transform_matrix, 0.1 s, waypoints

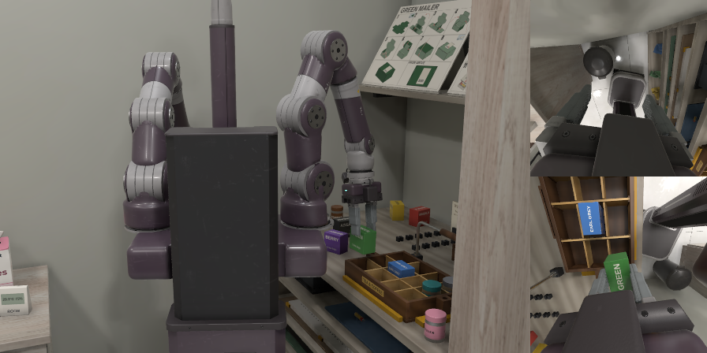R 146 -344 137, -14 -5 -99, -45 89 2, 39. L 430 163 133, 0 0 -100, 0 -100 0, 94. Base. Camera -1270 -67 605, 97 -2 -22, -2 -100 -1
right matrix: -0.882 -0.450 -0.140 0.146 -0.448 0.893 -0.048 -0.344 0.146 0.020 -0.989 0.137; gripper: 0.039
left matrix: 1.000 0.000 -0.001 0.430 0.000 -1.000 -0.001 0.163 -0.001 0.001 -1.000 0.133; gripper: 0.094
base: 0.000 0.000 0.000

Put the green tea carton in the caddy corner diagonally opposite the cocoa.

right matrix: -0.922 -0.348 -0.169 0.123 -0.343 0.938 -0.055 -0.349 0.177 0.007 -0.984 0.133; gripper: 0.037
left matrix: 1.000 0.000 -0.001 0.430 0.000 -1.000 0.000 0.162 -0.001 0.000 -1.000 0.133
